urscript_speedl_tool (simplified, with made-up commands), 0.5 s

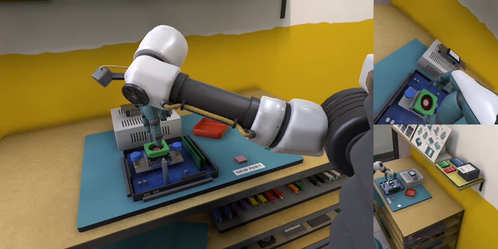R -95 247 491, 0 100 0, -34 -1 94, 64, tips 15 7 124, 24 86 126, 7 86 125, -10 40 66, -21 40 60. Base. Camera 356, -3 42 91, 100 7 0

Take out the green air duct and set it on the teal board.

speedl(in_tool([0.001, 0.000, 0.032, 0.00, 0.00, 0.00]), a=5)
rq_move(85)
set_thumb([0.000, 0.000, 0.000])
set_index([0.000, 0.000, 0.000])
set_middle([0.000, 0.000, 0.000])
set_ring([0.000, 0.000, 0.000])
set_little([0.000, 0.000, 0.000])
set_base([0.000, 0.000, 0.000])
